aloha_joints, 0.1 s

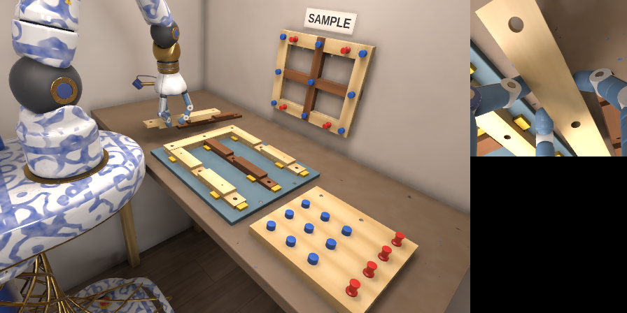R joints -18 15 3 132 -4 31 -4, 380 115 910, 4 -1 -100, 88 48 3, 37, tips 0 -25 145, 29 17 147, -21 7 144. Torso joints 538. Base. Camera -25 -615 1276, 58 63 -51, 76 -65 6
[-0.311, 0.266, 0.056, 2.302, -0.073, 0.536, -0.068, 0.26, 0.000, -0.025, 0.145, 0.029, 0.017, 0.147, -0.021, 0.007, 0.144, 0.538, 0.000, 0.000, 0.000]

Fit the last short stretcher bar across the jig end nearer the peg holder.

[-0.294, 0.260, 0.054, 2.309, -0.070, 0.534, -0.090, 0.16, 0.000, -0.019, 0.142, 0.011, 0.006, 0.141, -0.011, 0.008, 0.141, 0.538, 0.000, 0.000, 0.000]
